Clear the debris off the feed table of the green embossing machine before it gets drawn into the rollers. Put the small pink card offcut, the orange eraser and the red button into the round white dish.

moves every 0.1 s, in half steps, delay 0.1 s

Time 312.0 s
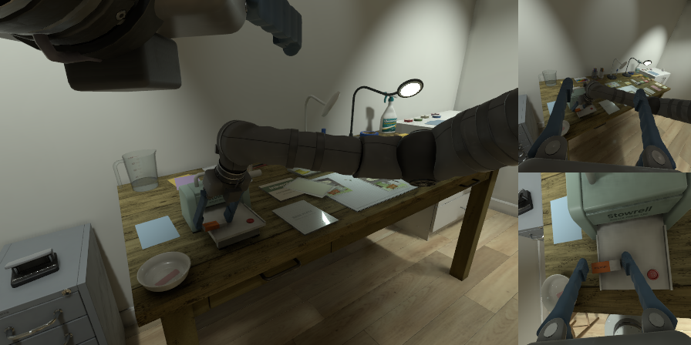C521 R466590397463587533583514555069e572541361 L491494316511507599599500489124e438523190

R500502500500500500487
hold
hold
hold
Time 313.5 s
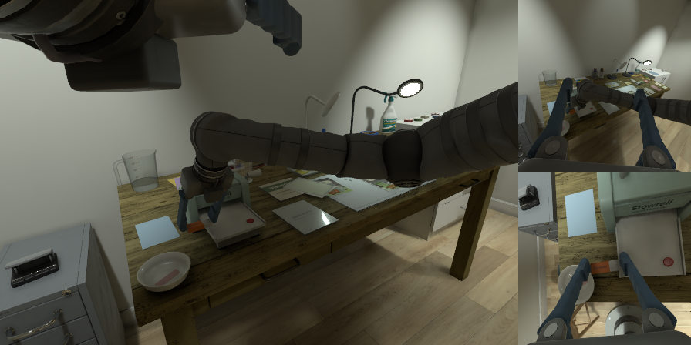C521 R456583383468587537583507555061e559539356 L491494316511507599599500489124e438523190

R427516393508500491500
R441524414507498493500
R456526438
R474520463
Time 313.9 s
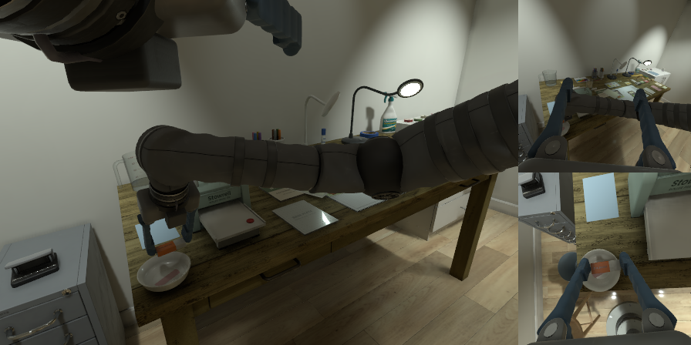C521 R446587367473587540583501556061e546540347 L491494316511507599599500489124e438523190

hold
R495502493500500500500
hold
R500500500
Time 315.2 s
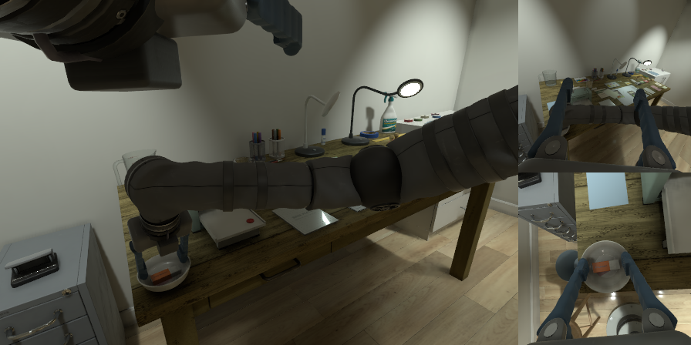C521 R444596365473587540583500556066e545542344 L491494316511507599599500489124e438523190

hold
hold
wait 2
R500478500499502501496
R500456500499506504500
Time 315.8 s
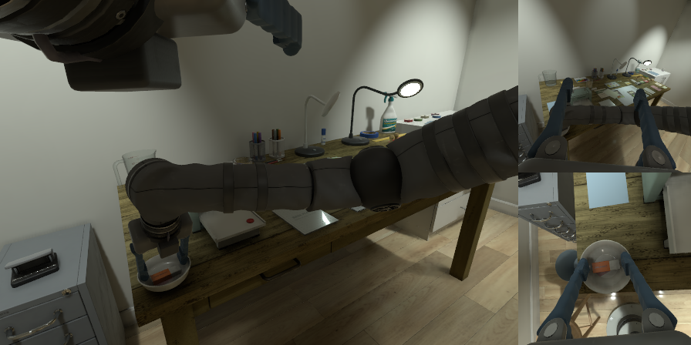C521 R444596365473587540583500556066e545542344 L491494316511507599599500489124e438523190

R500436500496518510500
R504432504492530515500
R513440509489538517500
R526452516488542519500
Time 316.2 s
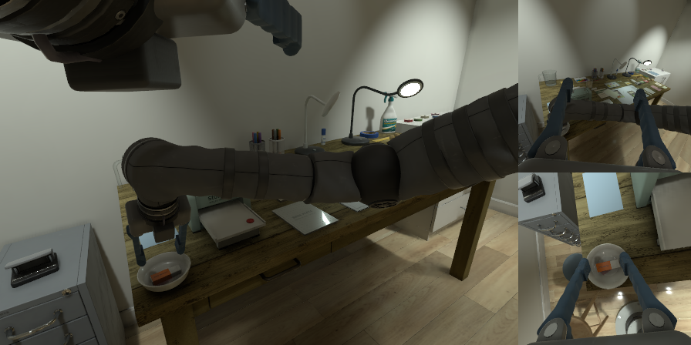C521 R444586365472587541589508544062e545541345 L491494316511507599599500489124e438523190

R542468525488544522500
R552480532488544522496
R563490535488544522500e553536510
R565494538488544522500
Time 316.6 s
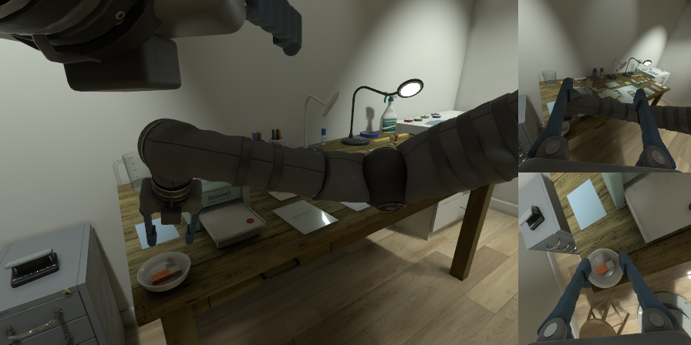C521 R452582370471586542595522520058e552545347 L491494316511507599599500489124e438523190

R568496538488544522500
R568498541490544520500
R567498539490544520500
R568498541490544520496
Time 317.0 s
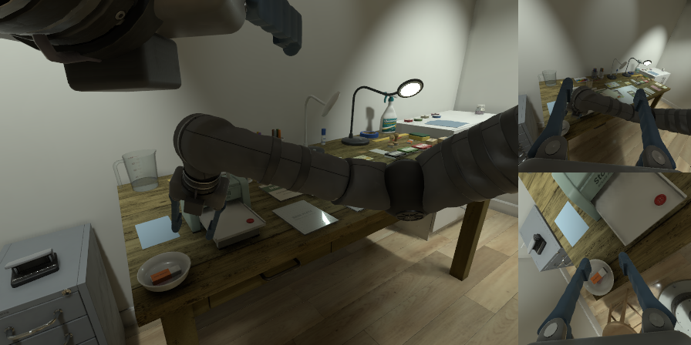C521 R463581376471585543594535494058e562551348 L491494316511507599599500489124e438523190

R568498541488544522500
R570498539487544520495
R568498538487544520500
R568498538487544520500
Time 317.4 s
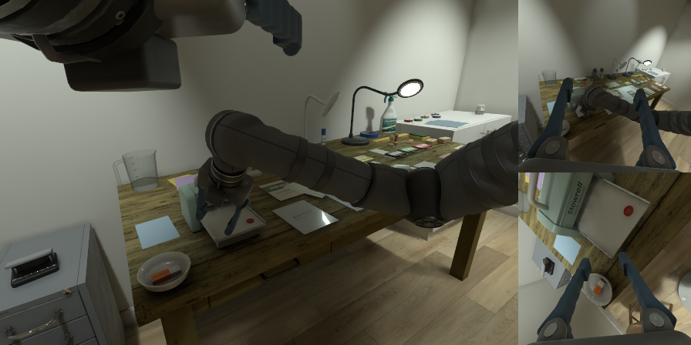C521 R473581382471585544586543472057e569554349 L491494316511507599599500489124e438523190

R566500541488544522500
R563506541488544522500
R558514540488544522500
R556524540490544520500
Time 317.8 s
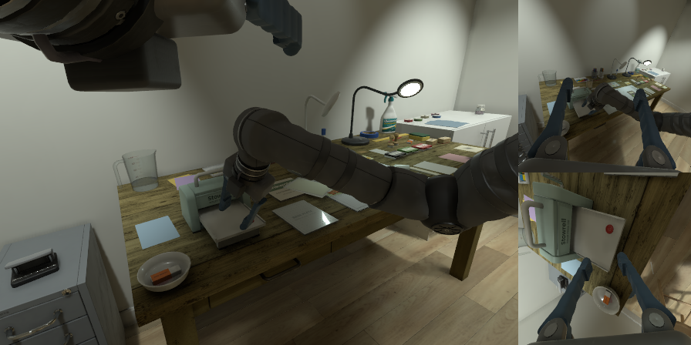C521 R484581388472585545570550449053e577557349 L491494316511507599599500489124e438523190

R546532539490542520497
R539538538491538519500
R531536531491532516500
R522530523495524512500
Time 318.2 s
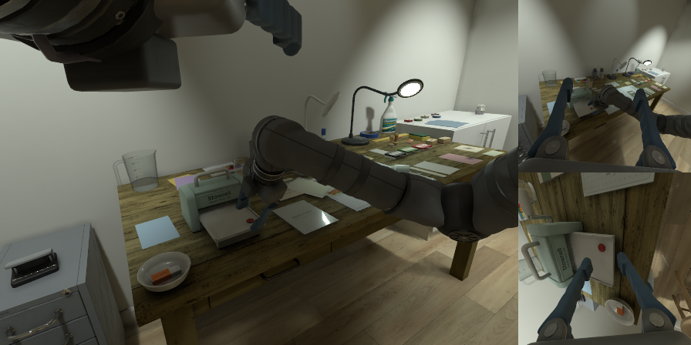C521 R492587395473584546548554431050e586561347 L491494316511507599599500489124e438523190

R512518514496514507500
hold
hold
hold
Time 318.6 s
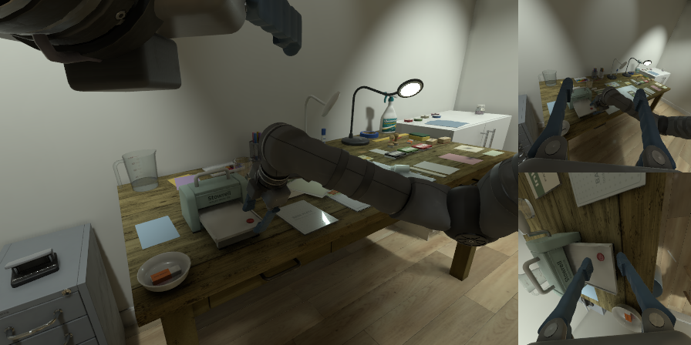C521 R493589397473584547542554427050e587562346 L491494316511507599599500489124e438523190

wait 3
R496514507500502500500
R492526517
R488536525
R488538525
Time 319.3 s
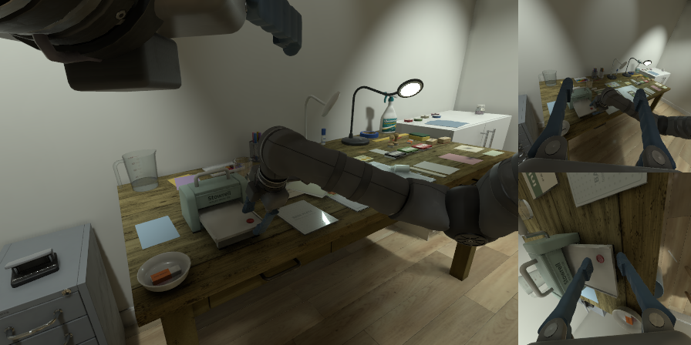C521 R493592398474584547541554427050e587562346 L491494316511507599599500489124e438523190

R491536519
R494530513
R501520499
R509510484
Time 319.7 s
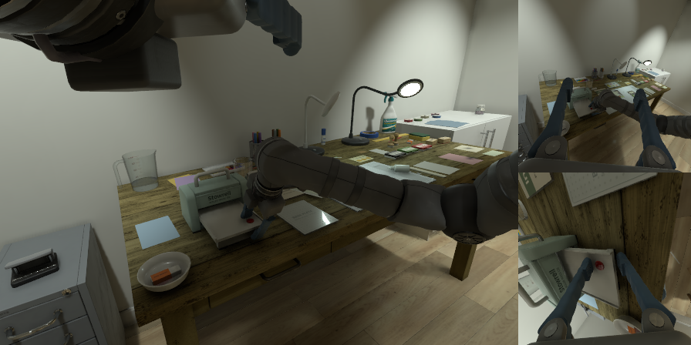C521 R491597401473584547541554427050e586561347 L491494316511507599599500489124e438523190

R516506474
R520506467
R520506467
R517506469
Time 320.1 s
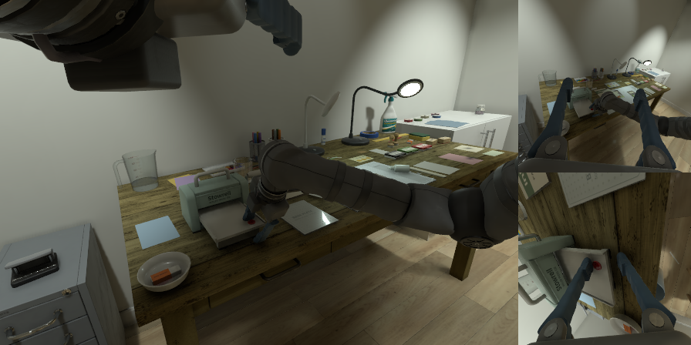C521 R493597398473584547541555427051e588562346 L491494316511507599599500489124e438523190

R513506477
hold
hold
hold
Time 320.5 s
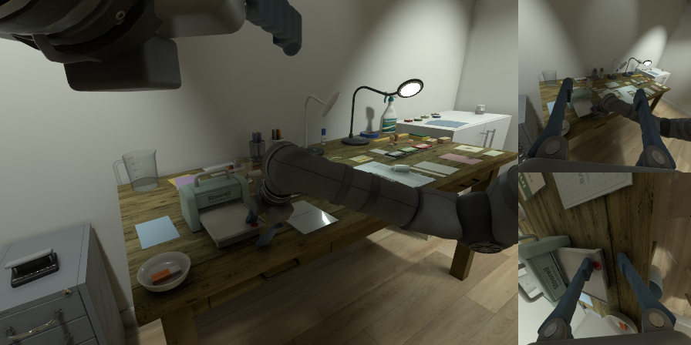C521 R495597395473584548541555427051e591564344 L491494316511507599599500489124e438523190

hold
R501504499503500503500
R500502500509500505500
R499500501519500509500
R499496504526500513500
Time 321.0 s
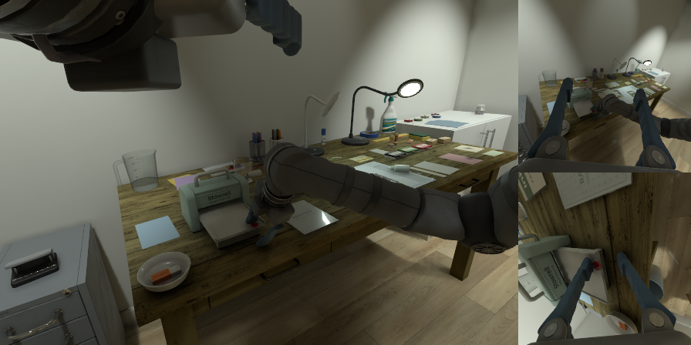C521 R495597395472582549540557428050e592564344 L491494316511507599599500489124e438523190

R499490504531500517500
R499490504529500518500
R497490503525500514500
R497492503519498512500
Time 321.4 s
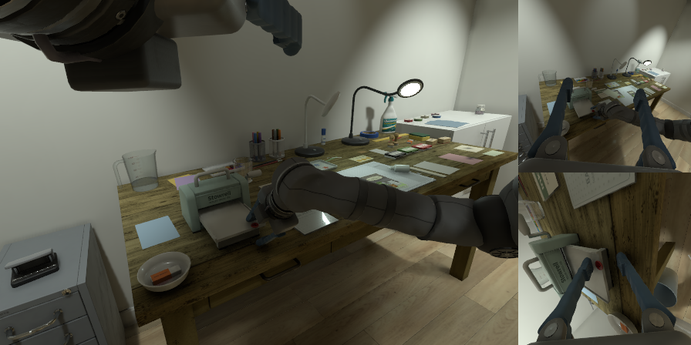C521 R495596396466572561535570438050e598565342 L491494316511507599599500489124e438523190

hold
R499498499
hold
R500500500500500500460
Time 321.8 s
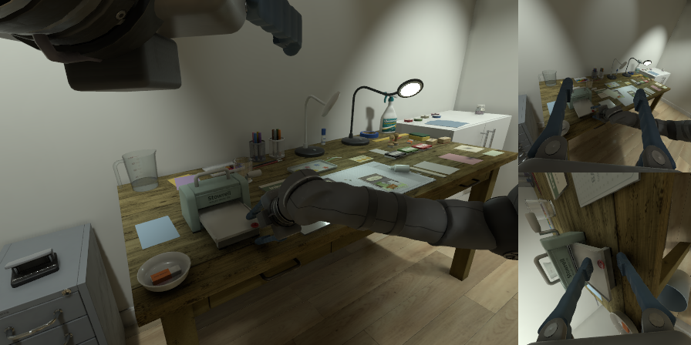C521 R494595396462565566532576444050e601566342 L491494316511507599599500489124e438523190

R500500500500500500460
R500500500500500500460
hold
R500500500500500500466
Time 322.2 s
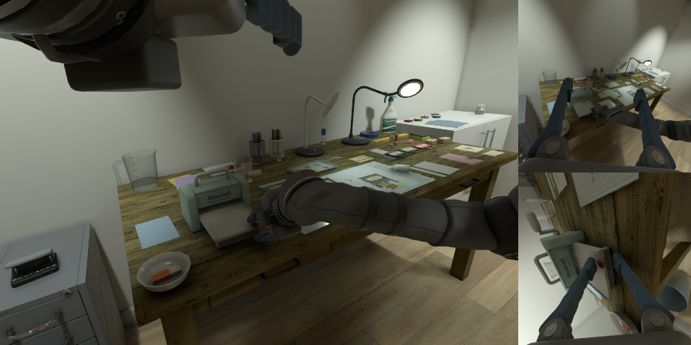C521 R494595396462564567531577444011e601566342 L491494316511507599599500489124e438523190

hold
hold
hold
hold
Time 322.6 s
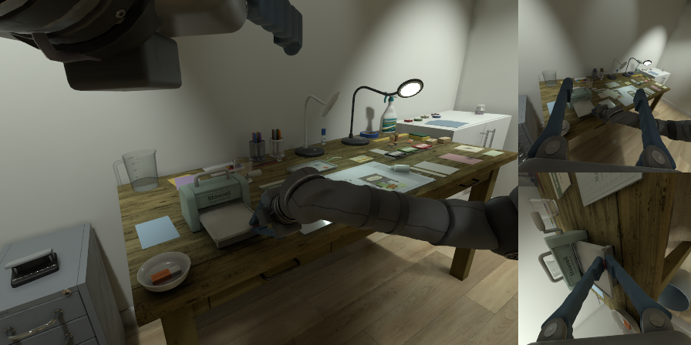C521 R494593396461563567531577445002e601566342 L491494316511507599599500489124e438523190

hold
R501492501496500496500
R498470496491500492500
R475448483485498489500
R442436466481496488500
R410454450478496485500
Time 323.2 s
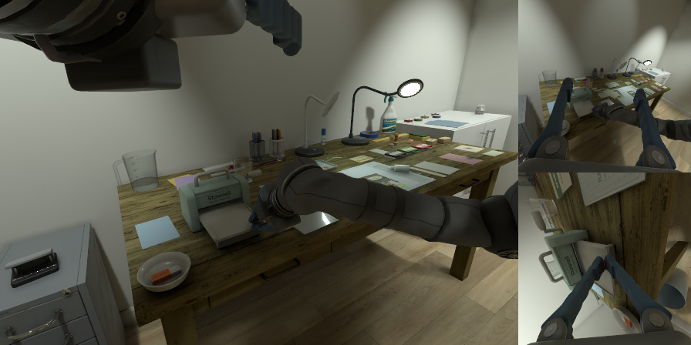C521 R493589394463568563534573441002e594565342 L491494316511507599599500489124e438523190

R385476442478496485500
R374492437480496487500
R369500432480496487500
R368502431480494487500
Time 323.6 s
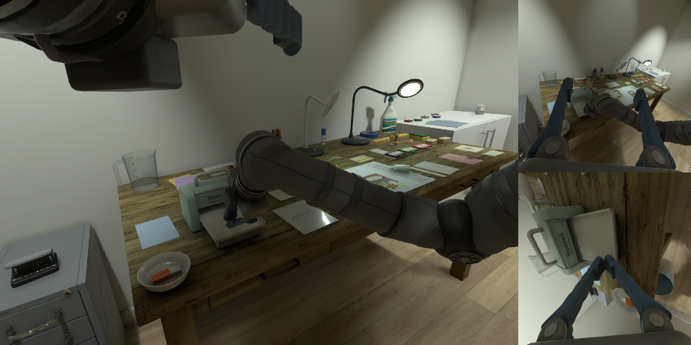C521 R475584385468578553541562433002e569563338 L491494316511507599599500489124e438523190

R369502432478494488500
R372506435480494490500
R382510439481496491500
R403514449485496492500
